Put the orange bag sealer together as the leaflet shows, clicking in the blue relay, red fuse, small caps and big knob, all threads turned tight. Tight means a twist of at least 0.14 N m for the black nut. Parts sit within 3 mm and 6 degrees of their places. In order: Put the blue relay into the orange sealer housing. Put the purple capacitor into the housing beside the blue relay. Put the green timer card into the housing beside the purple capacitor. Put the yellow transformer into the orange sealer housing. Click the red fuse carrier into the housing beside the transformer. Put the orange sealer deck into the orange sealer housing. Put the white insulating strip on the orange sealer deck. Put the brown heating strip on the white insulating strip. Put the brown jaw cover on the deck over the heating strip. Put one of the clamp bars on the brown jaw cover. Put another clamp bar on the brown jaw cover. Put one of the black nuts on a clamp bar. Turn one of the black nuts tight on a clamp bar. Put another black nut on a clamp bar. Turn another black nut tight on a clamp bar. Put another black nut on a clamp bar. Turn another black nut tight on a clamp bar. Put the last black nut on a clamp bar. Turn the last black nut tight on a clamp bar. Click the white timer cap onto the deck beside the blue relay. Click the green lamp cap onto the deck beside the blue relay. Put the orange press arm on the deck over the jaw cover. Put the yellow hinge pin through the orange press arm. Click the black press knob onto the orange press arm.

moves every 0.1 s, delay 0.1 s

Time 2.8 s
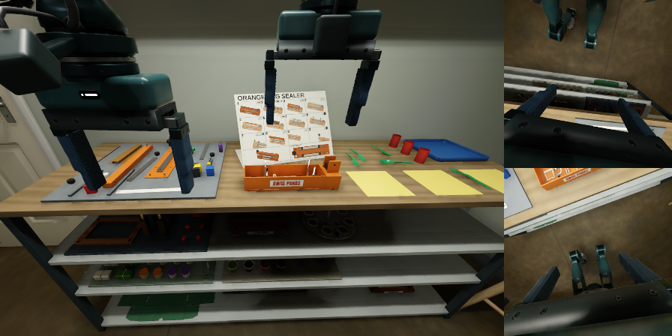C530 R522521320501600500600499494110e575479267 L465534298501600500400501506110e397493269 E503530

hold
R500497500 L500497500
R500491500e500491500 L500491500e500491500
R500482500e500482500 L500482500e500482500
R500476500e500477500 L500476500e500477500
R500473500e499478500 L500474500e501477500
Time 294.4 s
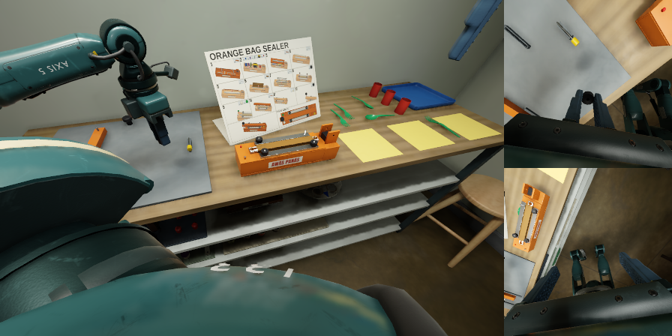C546 R568515298501600500583499444110e587473226 L446574348500600500574500433020e387530298 E534546

L554500516501492500500
L554500515501492499500
L554500515500493499500
L554500516500493500500e548511538
L554500516500493500500
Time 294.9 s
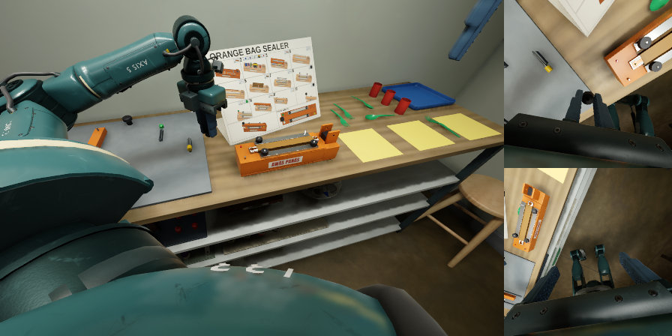C546 R568515298501600500583499444110e587473226 L472574355500600500582500443020e407540324 E534546

L554500515501493500500e549501528
L554501515501492500500e548497523
L554500515501492499500e547489519
L554500515501493499500e548490515
L554500516501493499500
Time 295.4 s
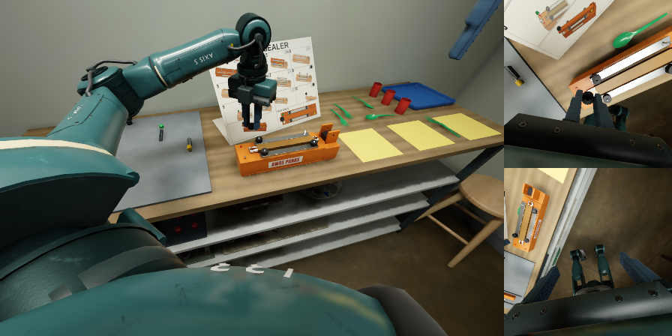C546 R568515298501600500583499444110e587472226 L503574364499600500590500456020e433540338 E534546

L554501516500493499500
L554501516500493500500
L554501516501493500500
L552504515501493499500
L546509514501493499500
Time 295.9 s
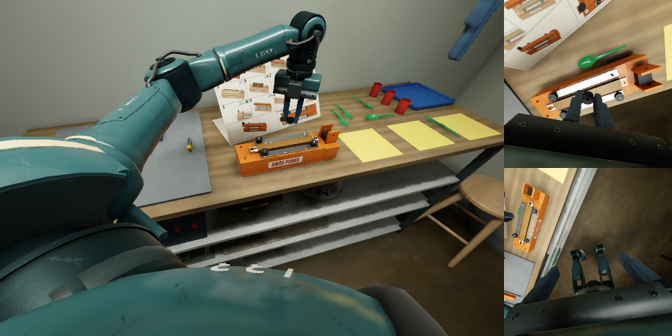C546 R568515298501600500583499444110e587473226 L532575372499600499595501468020e463537341 E534546

L531515510501495499500
L516518506501497499500
L505513503
L501506501500500500500
hold
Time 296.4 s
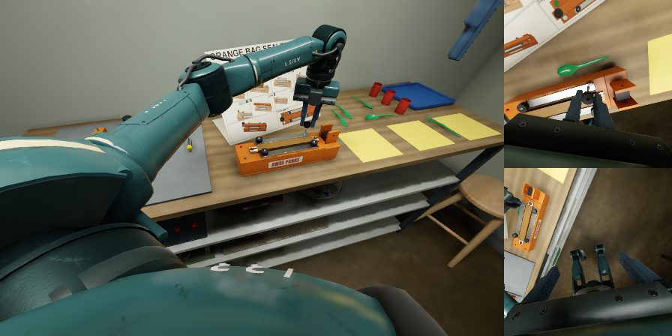C546 R568515298501600500583499444110e587473226 L544581375500600500597500474020e479538338 E534546

hold
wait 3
L499500501
hold
hold
hold
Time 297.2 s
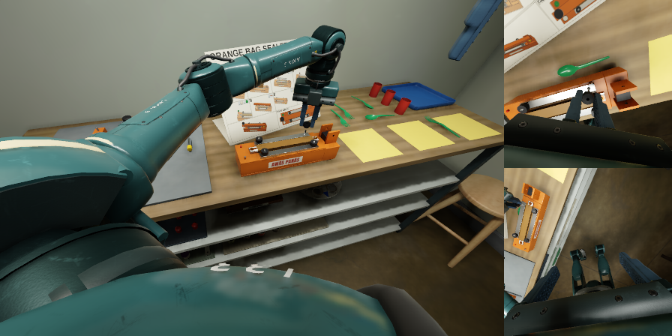C546 R569515298501600500583499444110e587473226 L543581376500600500597500474020e479538338 E534546

L501502500
L501504500
L501504500
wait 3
L500501500499500499500
L500503501
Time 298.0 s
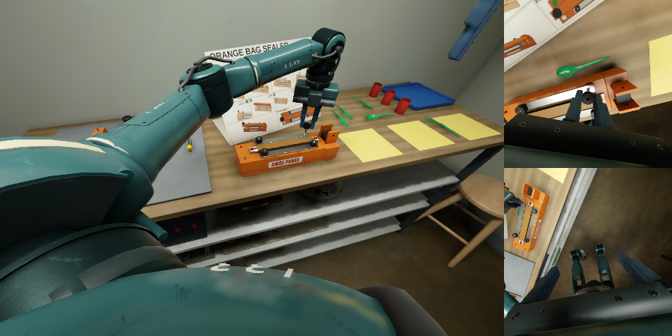C546 R569515298501600500583499444110e587473226 L544582376500600500597500474020e479538338 E534546

L500505501
L500506500
L500506500
L500506500
L500506500
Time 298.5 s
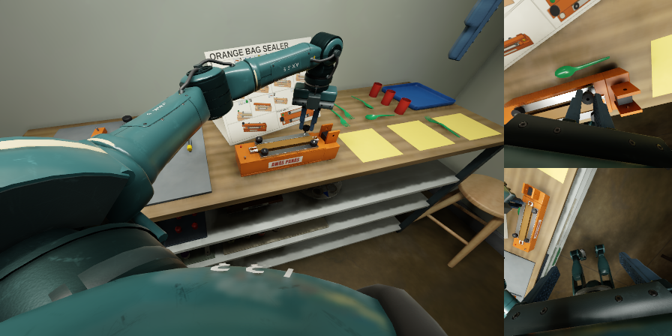C546 R569515298501600500583499444110e587473226 L544585376501600499597499474020e479540338 E534546

L500506500
L500506500
L500506500
L500506500
L500507500
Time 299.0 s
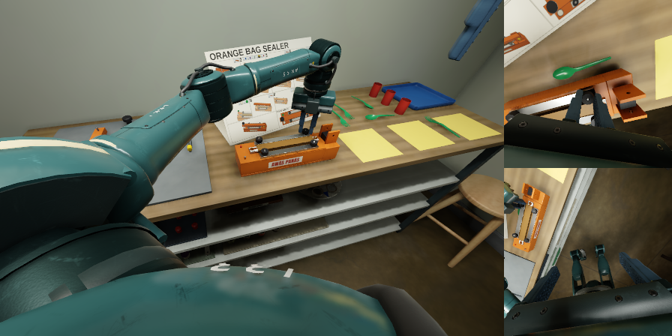C546 R569515298501600500583499444110e587473226 L544588376500600499597499474020e479541338 E534546

L500500500
hold
hold
hold
hold
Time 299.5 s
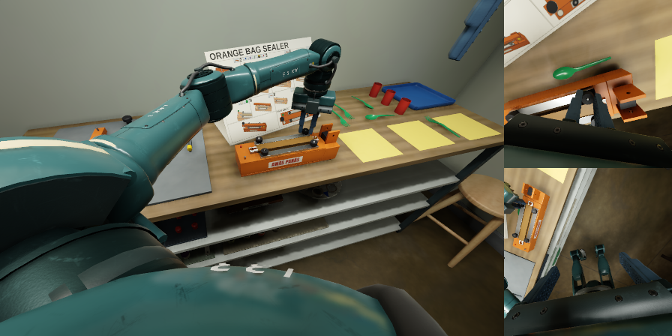C546 R569515298501600500583499444110e587473226 L544588376501600499597499474020e479541338 E534546

hold
L500500500500511500504
L500500500500524500500
L500500500500538500500
L499500500500548500500
L499500500500553500500
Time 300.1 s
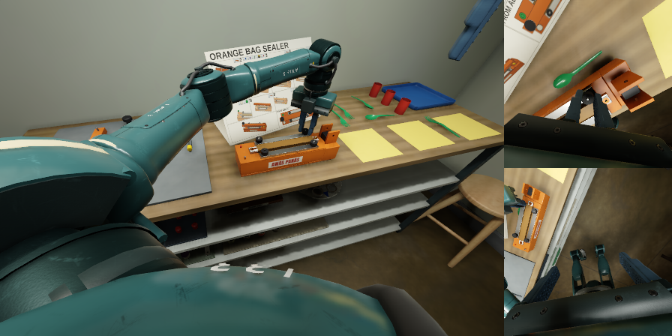C546 R569515298501600500583499444110e587473226 L544588376500600499578499438021e479541338 E534546

L499500500500555500500
L499500501500555500500
L499500501500555500500
L499500501500555500500
L499500501500554500500
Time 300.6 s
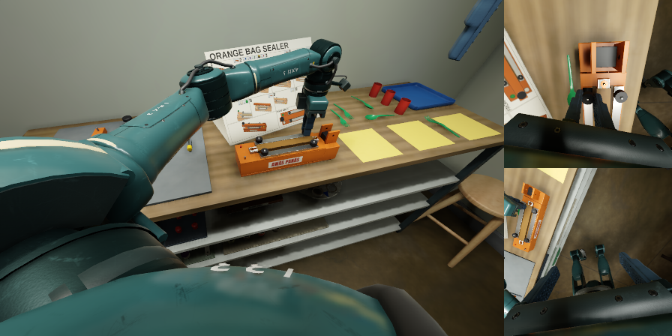C546 R568515298501600500583499444110e587473226 L544588376500600500490500400021e479540339 E534546

L499500501500555500500
L499500502500555500500
L499500502500554500500
L499500502500554500500
L499500502500554500500
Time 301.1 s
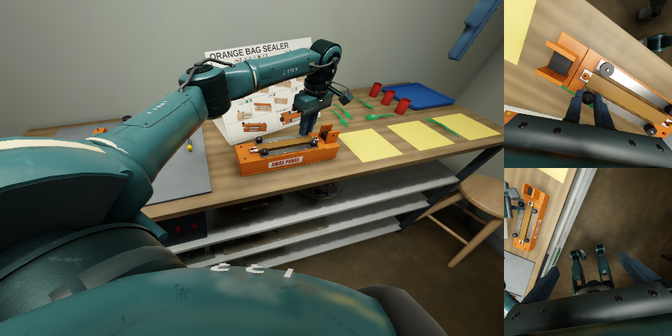C546 R568515298501600500583499444110e587473226 L544588376500600499411500454021e478539339 E534546

L499500502500555500500
L500500502500555500500
L500500502500553499500
L500500502500543499500
L500500502501532499500
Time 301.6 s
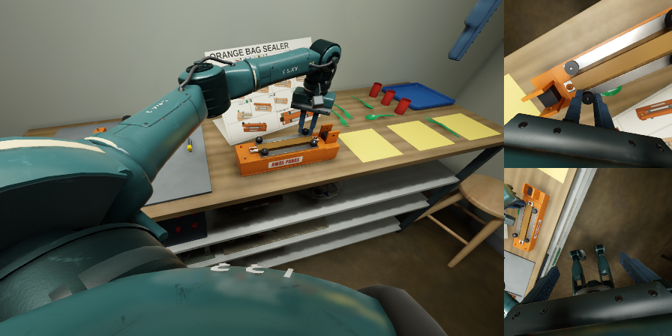C546 R569515298501600500583499444110e587473226 L544588376500600499412501547021e478538339 E534546

L500500502501517500500
L500500502500506500500
hold
hold
L500500500500500500500
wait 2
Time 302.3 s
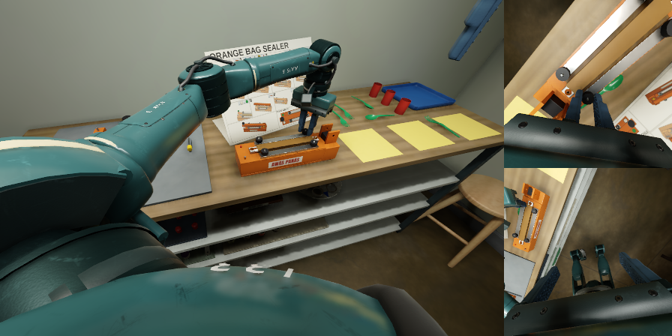C546 R569515298501600500583499444110e587473226 L543588375500600499425501566021e478538339 E534546

hold
L500500501501488500510
L500500502501476500508
L500500502501462500500
L501500500500452500500
L501500499500448500500
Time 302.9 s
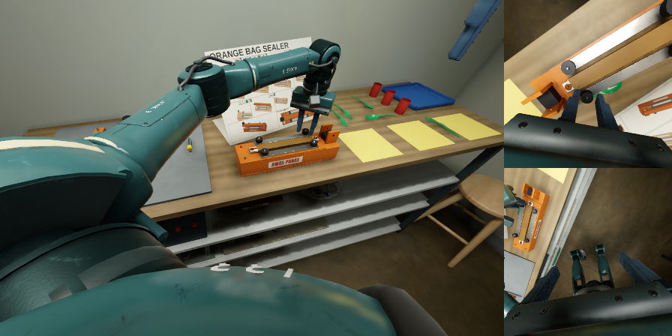C546 R569515298501600500583499444110e587473226 L543588376500600500408500539029e478538339 E534546

L500500500500447500500
L500500500500446500500
L500500500500445500500
L500500500500446500500
L500500500500446500500
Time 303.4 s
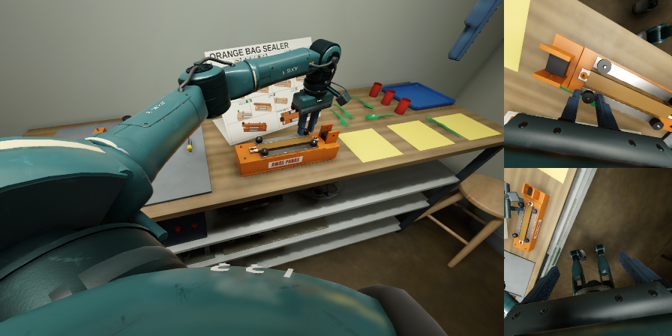C546 R569515298501600500583499444110e587473226 L544588376500600499411500455029e478539339 E534546

L500500500500446500500
L500500500500446500500
L500500500500446500500
L500500500500447500500
L500500500500446500500
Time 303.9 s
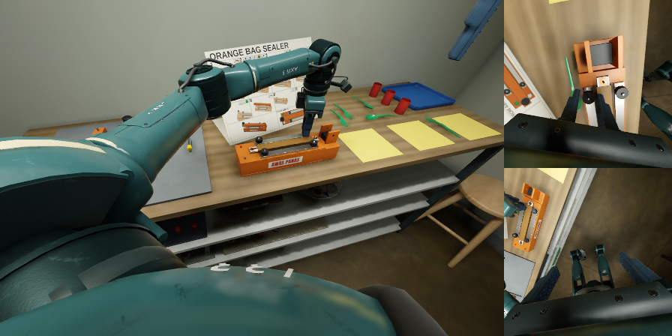C546 R569515298501600500583499444110e587473226 L544588376501600500498500400029e478539339 E534546

L500500500500446500500
L500500500500446501500
L500500500500447501500
L500500500500446500500
L500500500500446500500
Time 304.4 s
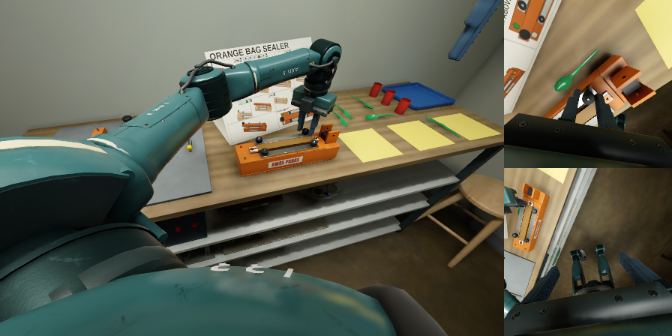C546 R569515298501600500583499444110e587473226 L544588376500600500582500443029e479540338 E534546

L500500500500446500500
L500500500500446500500
L500500500500446500500
L500500500500446500500
L500500500500446500500
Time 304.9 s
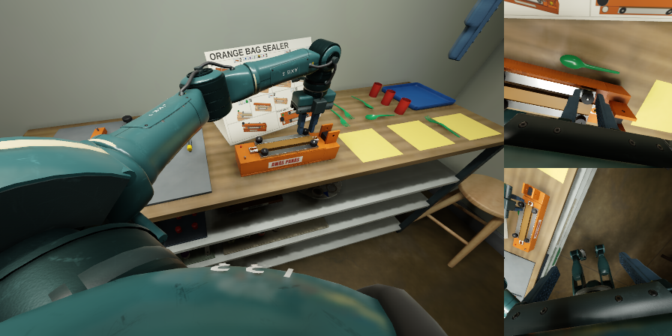C546 R569515298501600500583499444110e587473226 L544588376501600499593500537029e479541338 E534546

L500500500500447500500
L500500500500447500500
L500500500500448500500
L500500500500457500500
L500500500499470500487
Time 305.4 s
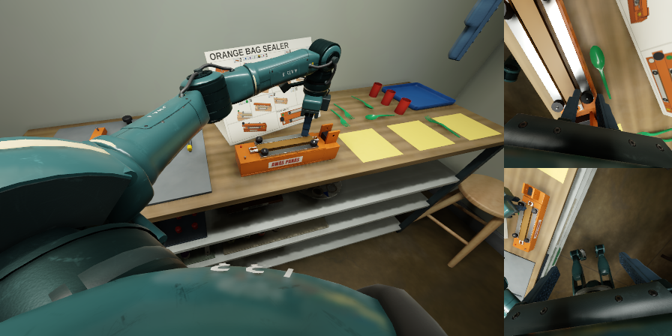C546 R569515298501600500583499444110e587473226 L544588376501600500523500597029e478541338 E534546

L500500500499494500500
L500500500500517500500
L499500501501536500500
L499500501501548500500
L499500501500553500495
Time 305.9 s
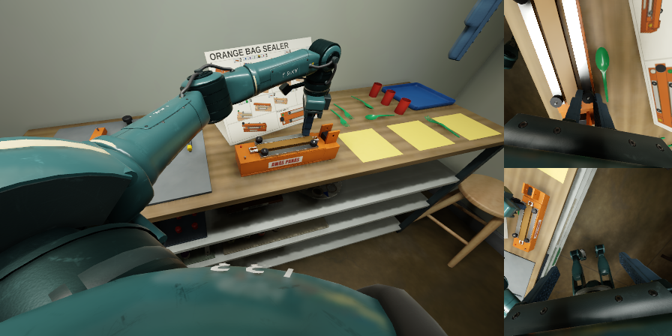C546 R568515298501600500583499444110e587473226 L544588376501600499523501597020e479541338 E534546

L500500501500554500500
L500500501500554500500
L500500501500554500500
L500500501500554500500
L500500501500554500500
